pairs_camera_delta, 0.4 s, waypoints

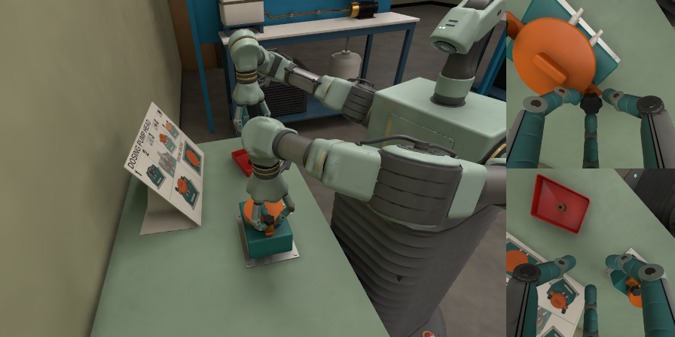R -8 -136 894, 7 80 60, 35 54 -76, 46, tips 0 -31 147, 27 15 147, -27 16 147. L 39 126 697, 6 80 60, 99 1 -12, 34, tips 0 26 147, 22 -12 146, -22 -12 146. Base. Camera 669, -7 -79 -60

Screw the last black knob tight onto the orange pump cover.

R: position x=+0 y=+0 z=-1 rotation rx=+0.0 ry=+0.0 rz=-0.4 grip=-2 thumb thumb_x=+0 thumb_y=+1 thumb_z=-1 index index_x=+0 index_y=+0 index_z=+0 middle middle_x=+0 middle_y=+0 middle_z=+0 | L: rotation rx=-1.2 ry=-22.2 rz=-16.9 grip=+4 thumb thumb_x=+0 thumb_y=+1 thumb_z=+0 index index_x=+2 index_y=-2 index_z=+0 middle middle_x=-2 middle_y=-2 middle_z=+1 | base forward=+0 left=+0 turn_left=+0.0
